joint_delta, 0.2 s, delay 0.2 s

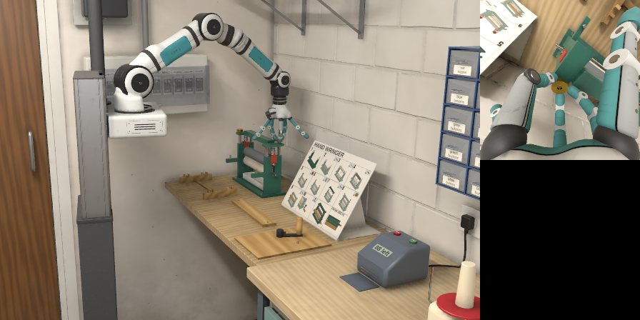R joints -18 52 76 0 52 -62, 680 200 1094, 1 0 -100, 19 98 1, 27, tips 0 -21 147, 109 -35 133, 12 18 146, -13 18 147, -113 -37 129. Torso joints 906. Base. Camera -77 -2045 1598, 24 94 -25, 97 -25 1

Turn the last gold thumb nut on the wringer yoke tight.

R500498504498497926482t500512493i493502506m495492494r507488493l509503508
